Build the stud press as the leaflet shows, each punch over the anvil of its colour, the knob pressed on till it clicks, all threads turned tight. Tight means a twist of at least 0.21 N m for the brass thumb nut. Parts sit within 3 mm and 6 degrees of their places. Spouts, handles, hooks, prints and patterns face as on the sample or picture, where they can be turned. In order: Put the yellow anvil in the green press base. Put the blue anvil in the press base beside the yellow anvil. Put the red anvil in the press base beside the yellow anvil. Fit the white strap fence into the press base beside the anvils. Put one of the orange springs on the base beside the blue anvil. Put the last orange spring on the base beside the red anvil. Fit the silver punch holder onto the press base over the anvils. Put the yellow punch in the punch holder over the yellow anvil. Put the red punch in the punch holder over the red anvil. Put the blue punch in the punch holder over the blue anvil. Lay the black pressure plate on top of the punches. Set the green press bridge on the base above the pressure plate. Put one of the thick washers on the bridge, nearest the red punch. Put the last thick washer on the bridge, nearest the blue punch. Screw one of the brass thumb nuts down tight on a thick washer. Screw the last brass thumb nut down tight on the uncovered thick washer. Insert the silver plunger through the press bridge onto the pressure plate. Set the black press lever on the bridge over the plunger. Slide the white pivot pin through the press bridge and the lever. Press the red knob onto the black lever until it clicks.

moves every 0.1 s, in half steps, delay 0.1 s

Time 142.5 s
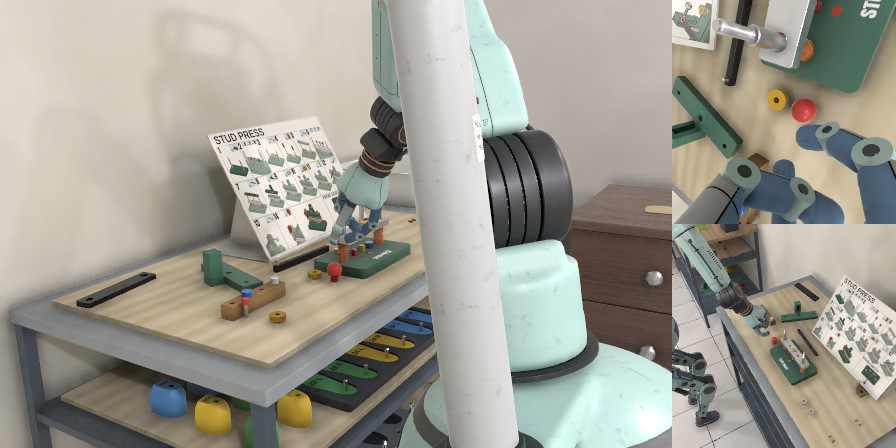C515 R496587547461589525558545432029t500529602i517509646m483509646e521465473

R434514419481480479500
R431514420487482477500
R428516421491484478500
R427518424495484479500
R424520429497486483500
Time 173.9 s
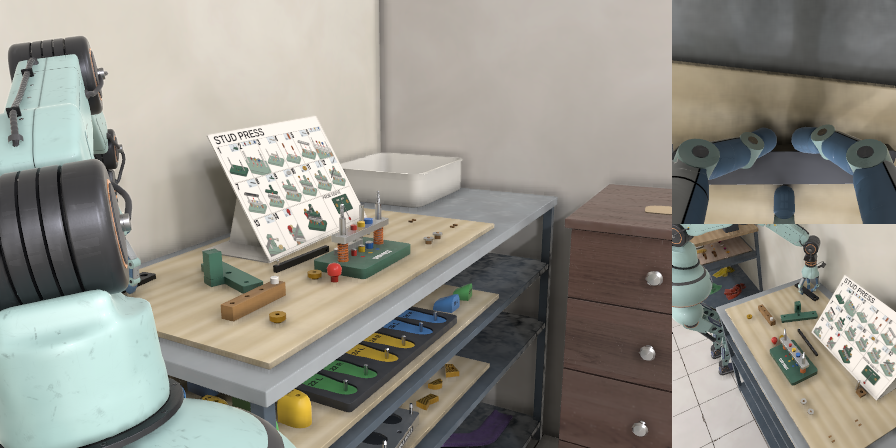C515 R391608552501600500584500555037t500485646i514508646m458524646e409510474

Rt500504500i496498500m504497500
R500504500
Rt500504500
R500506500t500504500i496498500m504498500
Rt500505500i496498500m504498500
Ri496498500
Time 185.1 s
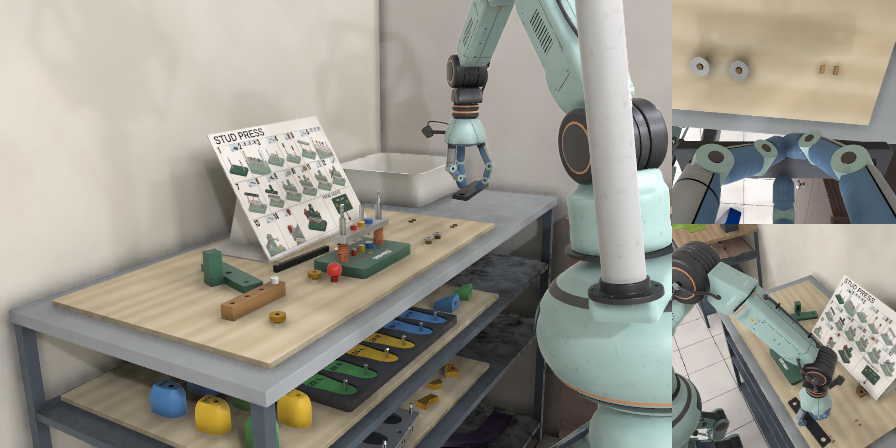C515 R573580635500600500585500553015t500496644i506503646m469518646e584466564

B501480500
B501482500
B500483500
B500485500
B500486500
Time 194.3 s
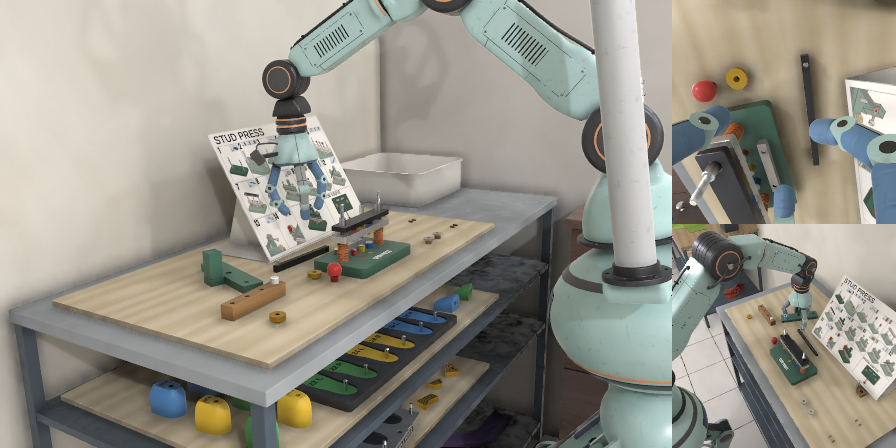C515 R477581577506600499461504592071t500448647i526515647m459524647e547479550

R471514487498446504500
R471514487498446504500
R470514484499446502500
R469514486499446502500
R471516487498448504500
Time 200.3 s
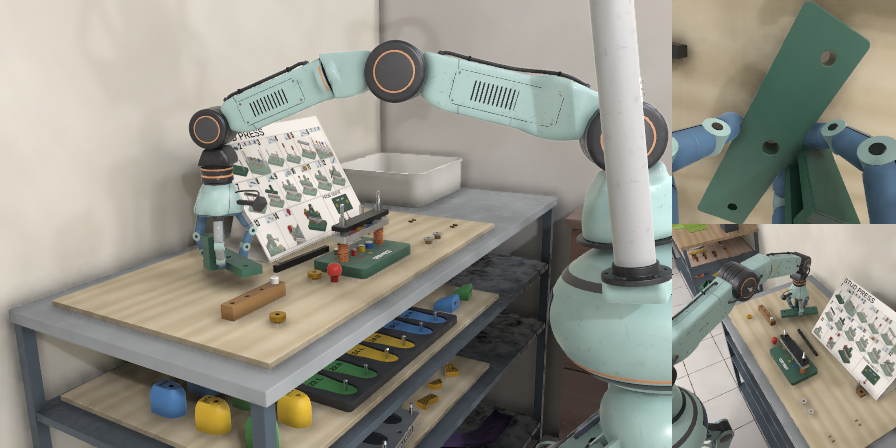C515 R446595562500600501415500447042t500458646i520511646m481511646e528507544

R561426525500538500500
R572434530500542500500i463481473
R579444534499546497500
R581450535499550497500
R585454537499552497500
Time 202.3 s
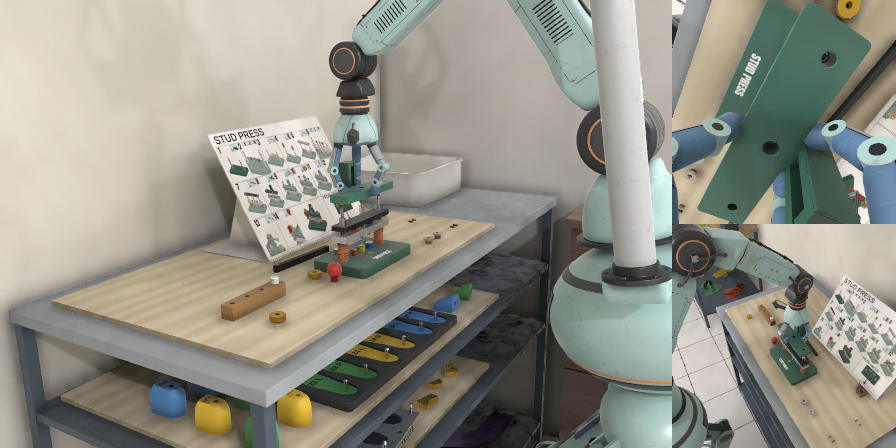C515 R508572589501600500417501556042t500459646i520512646m481512646e570461550

hold
hold
hold
R500498500502498501500
R500500500
hold
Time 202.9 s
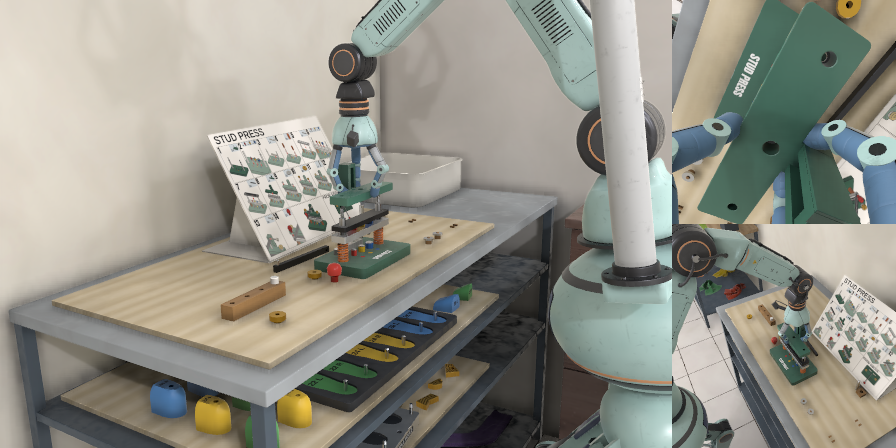C515 R508573589501600501416500555042t500459646i520512646m481512646e570461550

hold
hold
R502502501i463481473m538480471
R502506501
R500512500
R500518500m537480472
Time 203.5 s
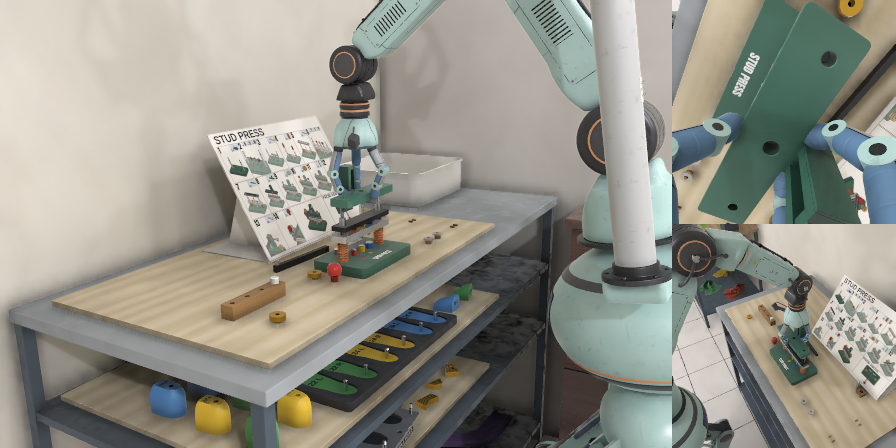C515 R508575589501600501416500555042t500459646i520512646m481512646e569462550

R501520498
R500518500
R500514500
R500510500
R500504500
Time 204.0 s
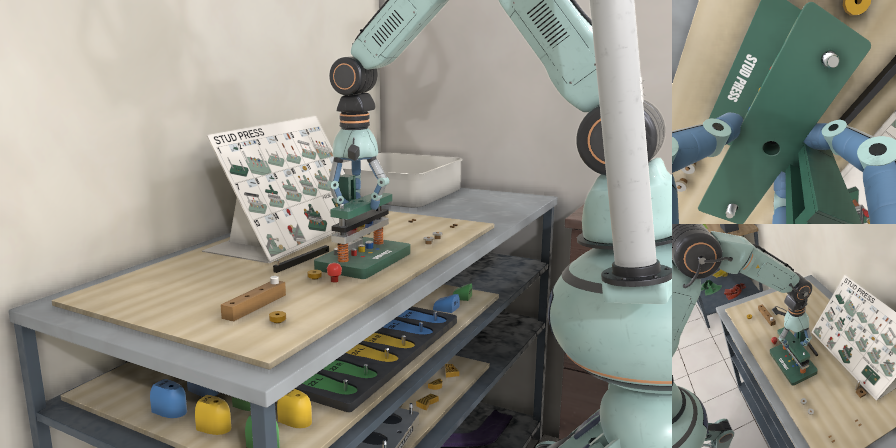C515 R508580589501600501416500555042t500459646i520512646m481512646e567463552

hold
hold
Rt500484500i497499497m504498497
Rt500473499i509505499m491505499
Rt500470498i508505498m492505498
Rt500486498i508507498m493507498
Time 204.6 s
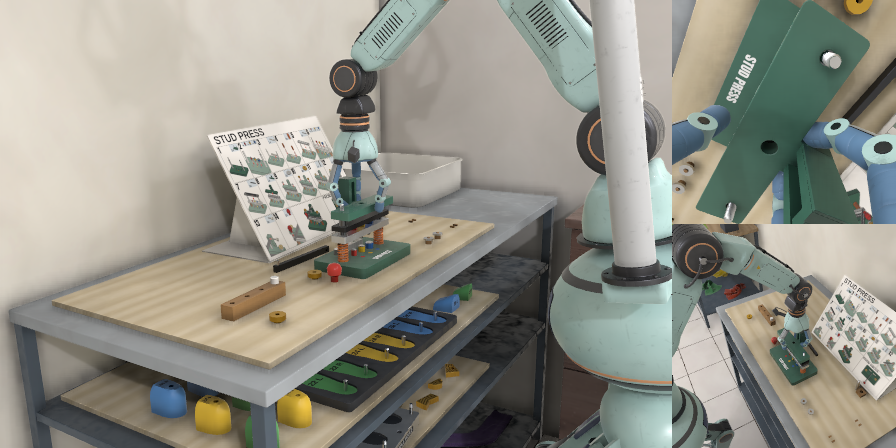C515 R508580589501600501416500555065t500436645i525514645m476514645e567463552

R500502500t500506500i506504500m494505500
Rt500514502i502501502m498501502
R500502500i499499503m500499502
Rt500506501i498498502
Rm501498501
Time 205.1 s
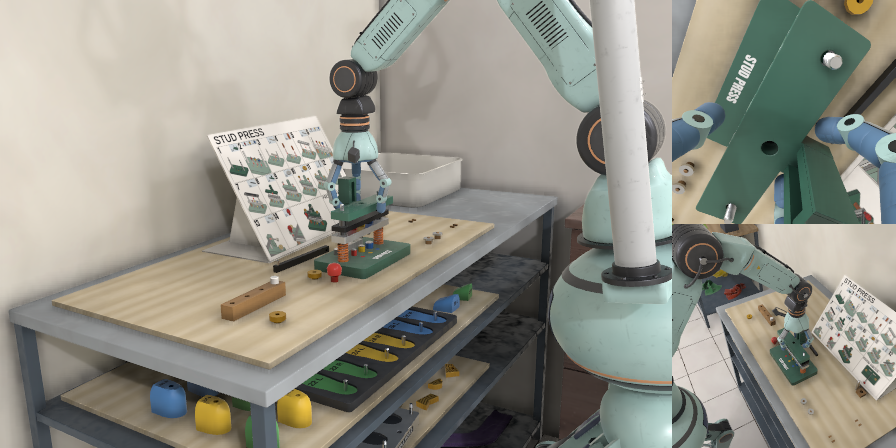C515 R508581589501600501416500555064t500445646i528516647m472517646e567463552

hold
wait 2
R500478500
R500454500
R501432498
R507424499
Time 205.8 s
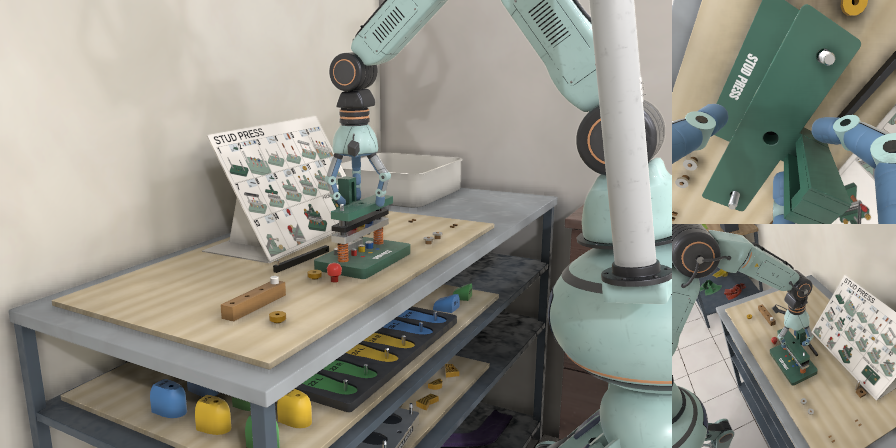C515 R508574589501600501416500555064t500446646i528516647m472516647e571460549

R539450495
R571484494
R588514507498498499500
R591534524
R585548535498500499500
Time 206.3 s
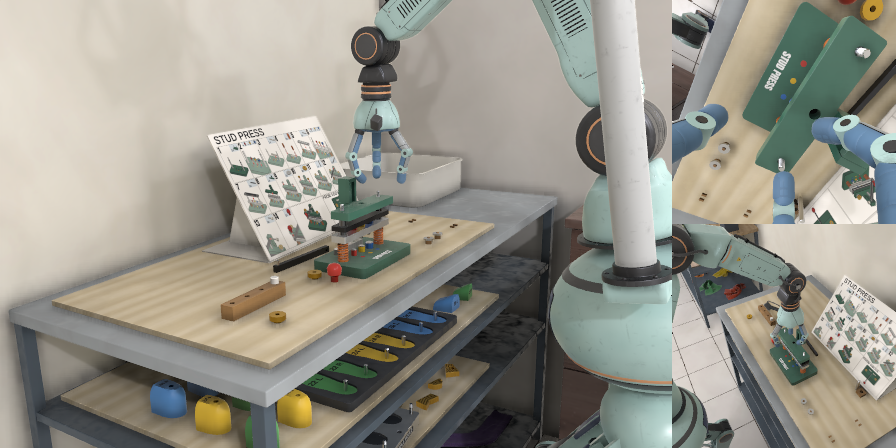C515 R524567589500600501416500554063t500446646i528516647m472516647e582454546

R578554540498500499500
R572558544
R569562549
R559566555500502500500
R549570557
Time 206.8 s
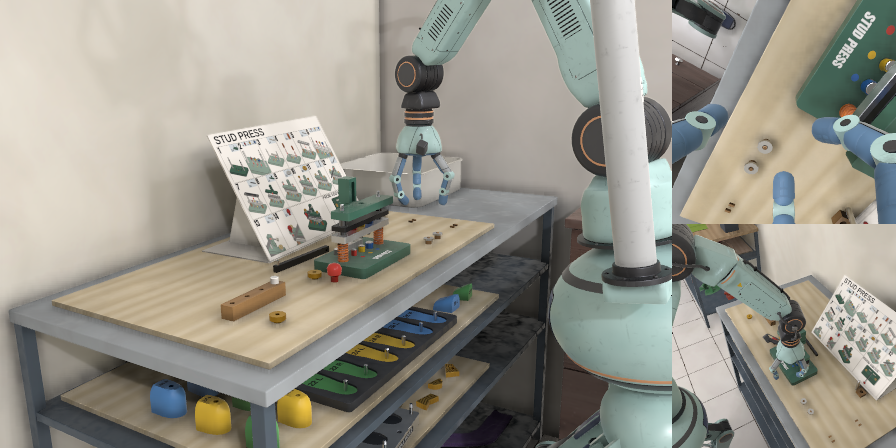C515 R545583601500600499416501554063t500446646i528516647m472516647e582458556

R533572558
R516570556503500499500
R499556542
R488536528
R489516512
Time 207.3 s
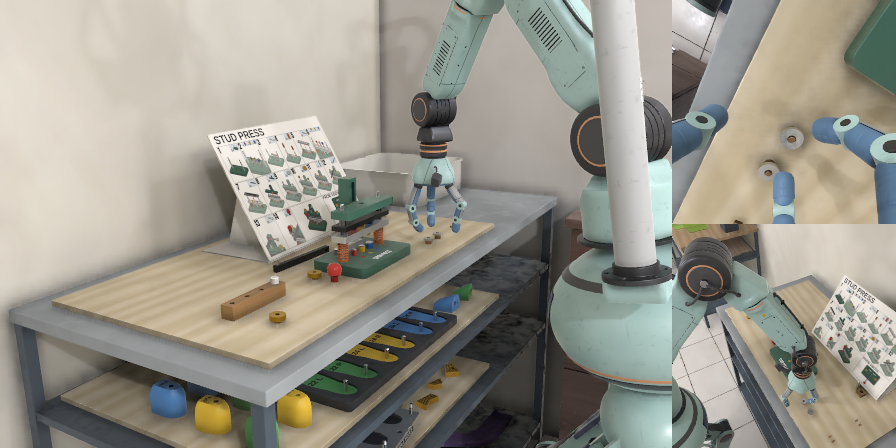C515 R550601615500600499416501555063t500446646i528516647m472516647e576468570

hold
hold
hold
Rt500511500i495497500m505497500
Rt500522501
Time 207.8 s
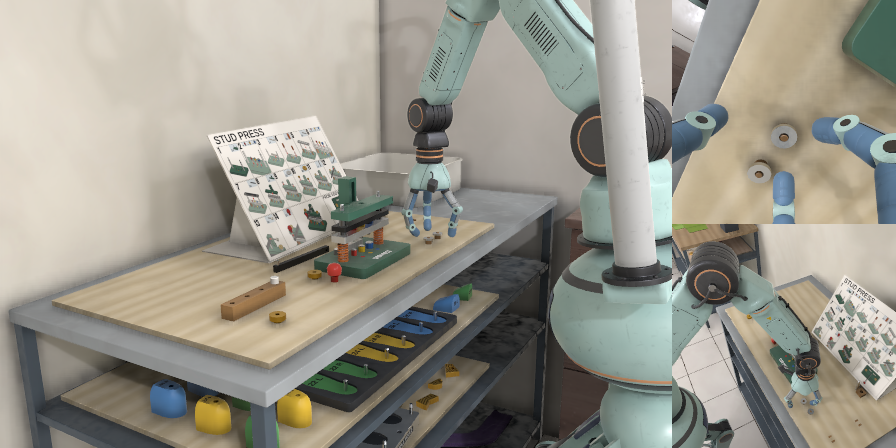C515 R549602616500600500416500555063t500446646i528516647m472516647e575468571

Rt500521501
Rt500518500
hold
R500502500
hold
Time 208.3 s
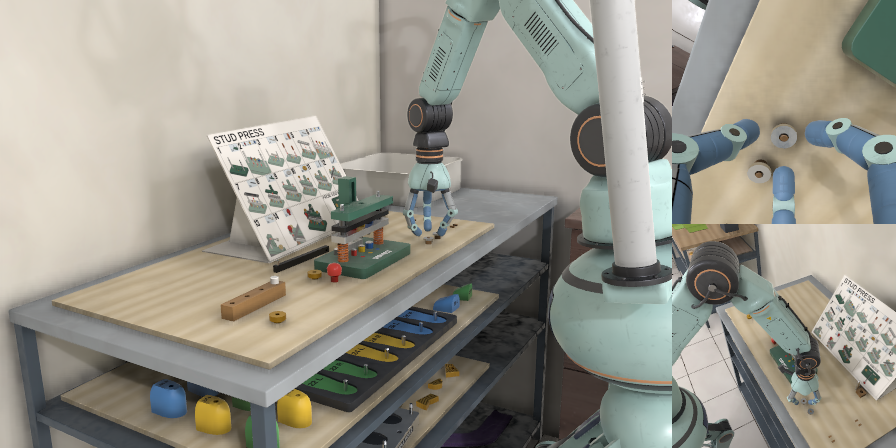C515 R549602616500600500416500555038t500473647i523513646m477513647e575468571

R500500500
hold
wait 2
R500510500t500503499i497499499m504498499
R500518500t500506498i493496497m508496497
R500520500t500502499i498499499m503499499
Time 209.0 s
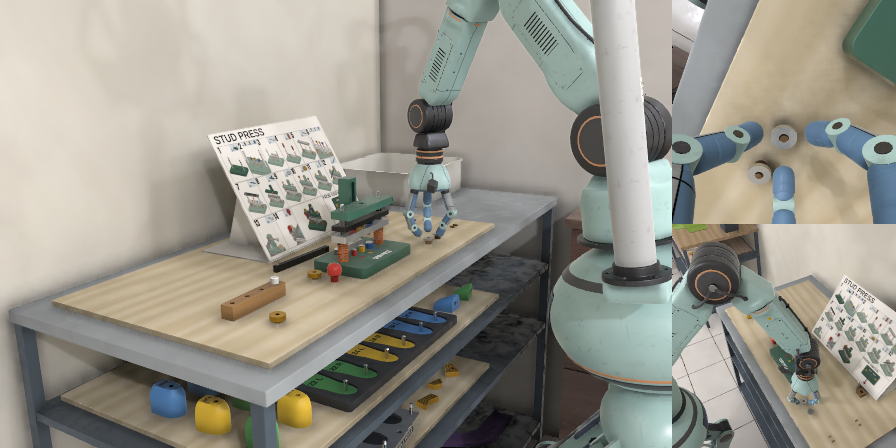C515 R549604615500600499416500555031t500476646i521512646m480512646e575470572

R500518500501500498500t500499501i501500501m498501501
R500512500
hold
hold
hold
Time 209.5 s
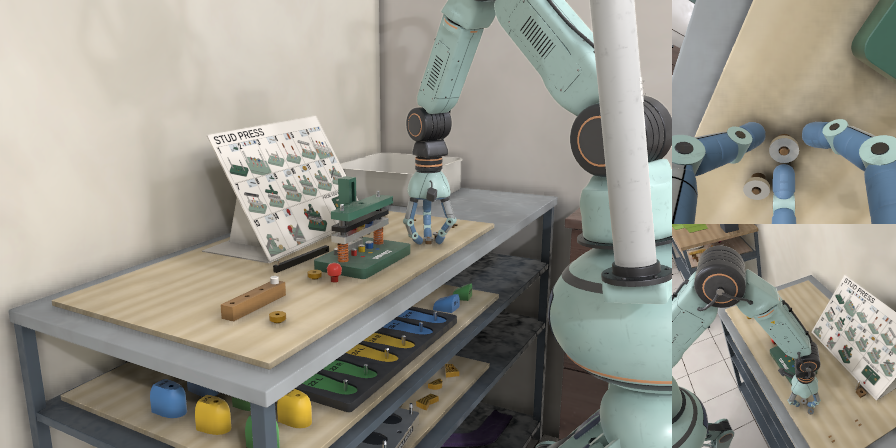C515 R549607616501600500416501555034t500475647i521512646m478512647e573471573

Rt500505500i496498500m505497500
hold
Rt500506500i496498500
Rt500505500i496498500m505497500
Rt500505500i496498500m505497500
Rt500505500i496498500m505497500
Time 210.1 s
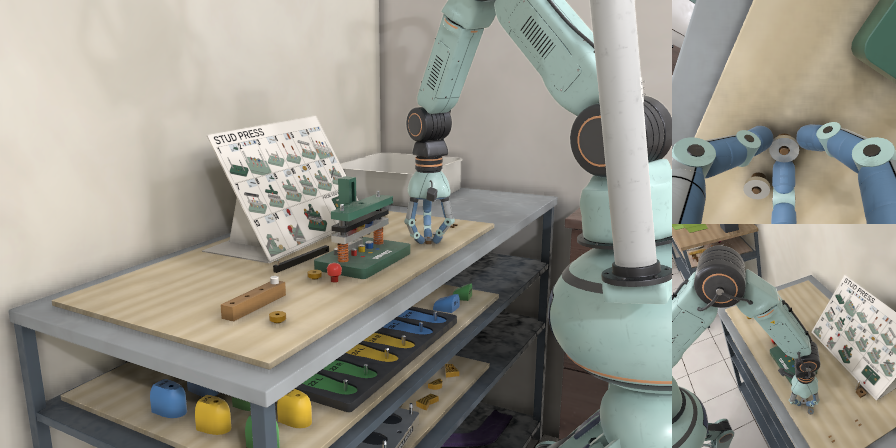C515 R549607616501600500416501555020t500483647i516509647m485509647e573471573

Rt500501499i499499499m502499499
Rt500504497i495497497m506497496
Rt500507497i492495496m509495495
Rt500507497
Rm507495497
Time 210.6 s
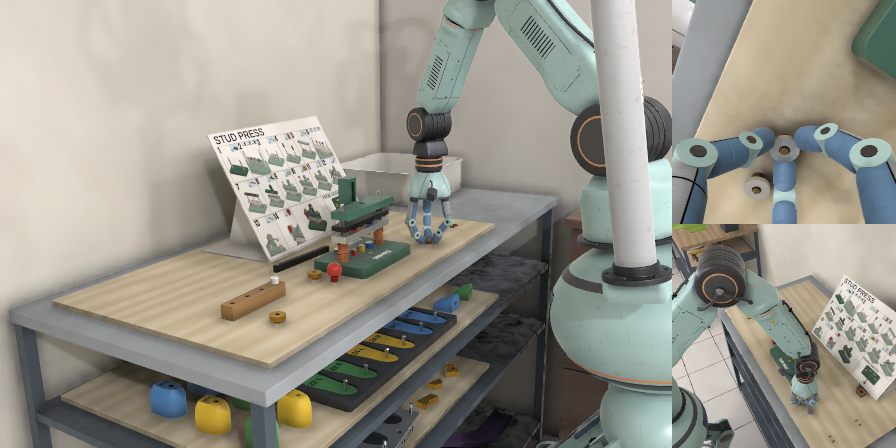C515 R549607616501600500416501555017t500484647i515509646m486509646e573471573

Rm507495496
hold
Ri493496497
hold
R500496500
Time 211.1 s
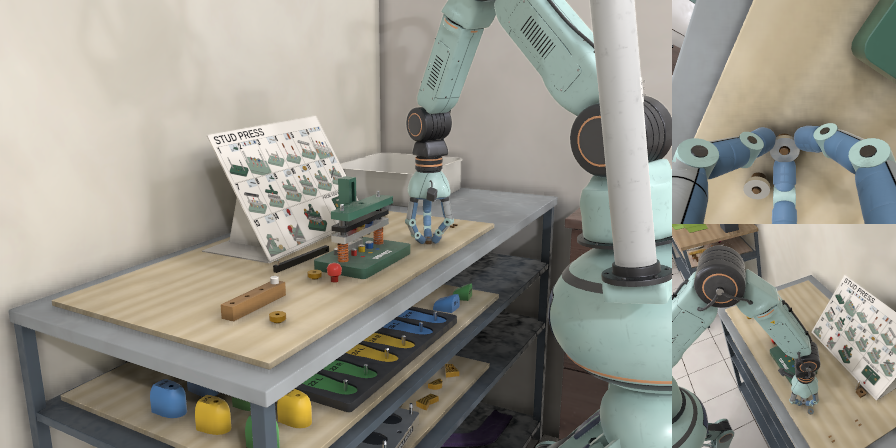C515 R549607616501600500416501555017t500484646i515509646m486509646e573471573

R500486500
R500480500
R500480500
R500486500
hold
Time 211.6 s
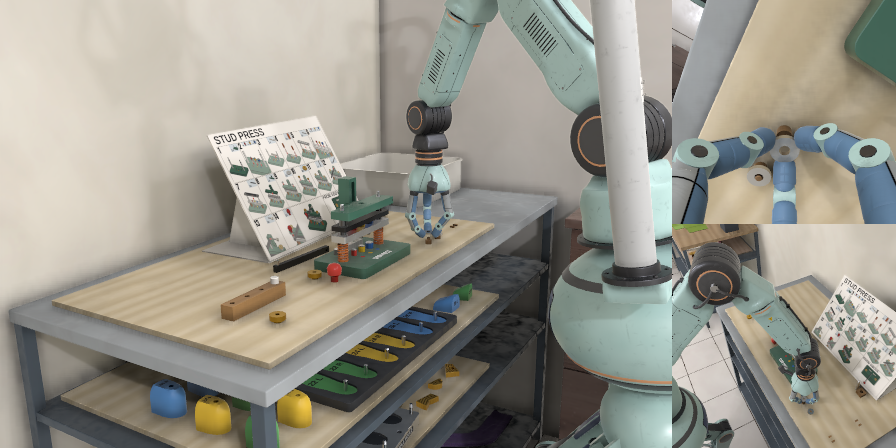C515 R549602616501600500416501555017t500484646i515509646m486509646e575469571

hold
R500500500
hold
R500486500m506494496
R499466497
R493442492
R481418484498496499500
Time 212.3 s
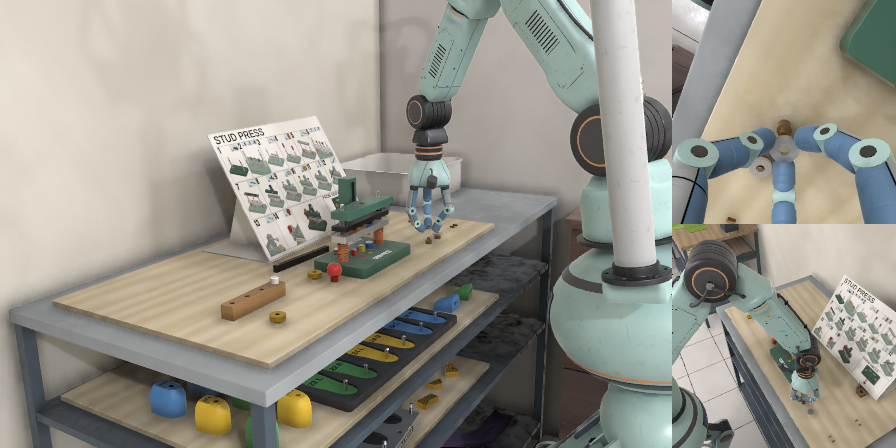C515 R549597615501600500416501555018t500484646i515509646m486508646e577465566

R471406474497494501500
R460410464497494501500
R449420456496494498500
R441428449496492498500
R435438442497492501500
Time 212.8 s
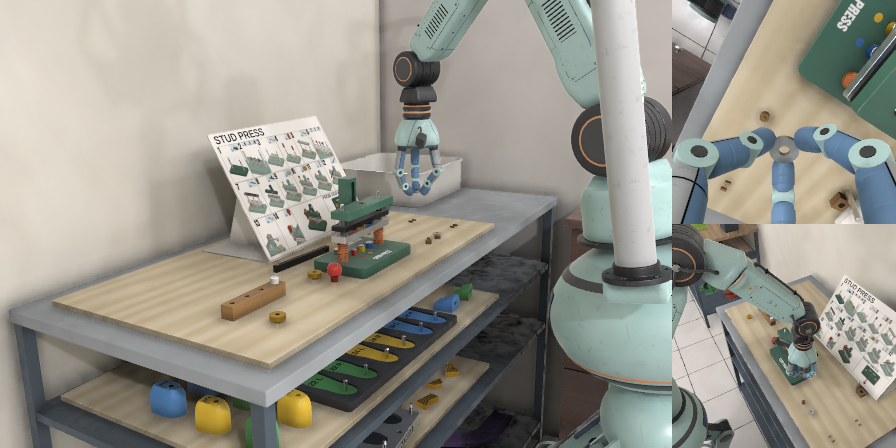C515 R538573606501600498413502550018t500484646i515509646m485508646e582456552

R431450438497492501500m507496497
R426460433498492499500
R425470432498494499500
R421484430497494501500
R419498429497494501500
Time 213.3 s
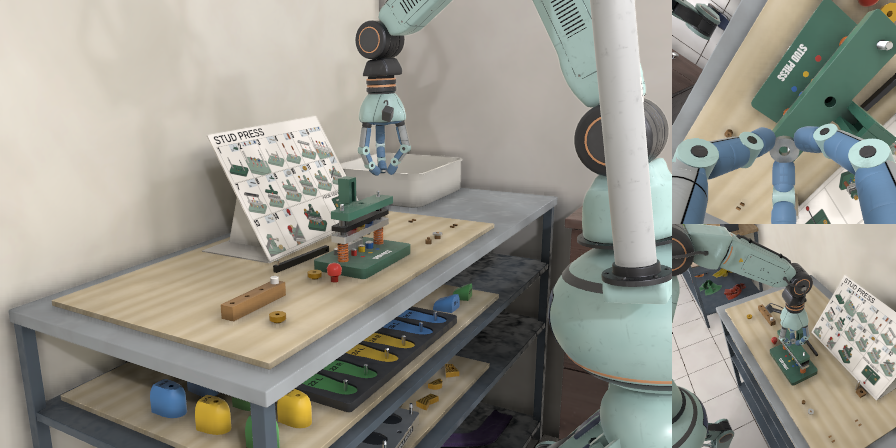C515 R518562588502600498410503544018t500484646i515509646m485508646e579456546

R426520433497494501500
R435542442
R454554458500496500500
R477552479
R493536492
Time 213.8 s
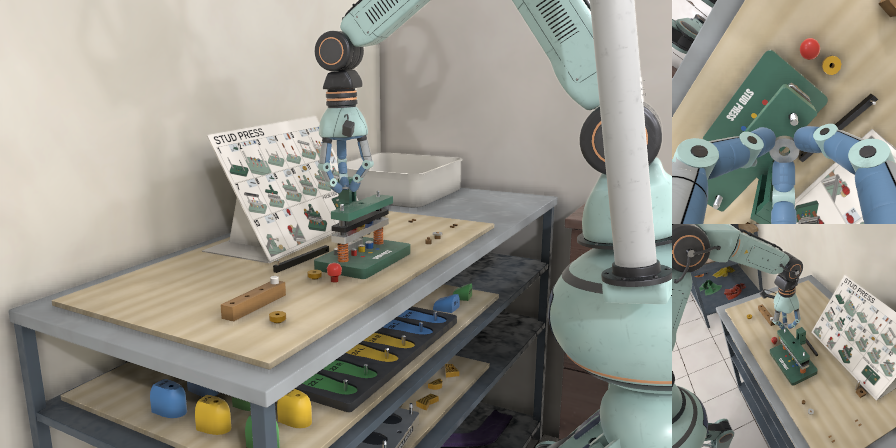C515 R501572573503600497408504540018t500484646i515509646m485508646e567461546

R499516497499500502500
hold
hold
hold
R500504500
R500508500502500501500
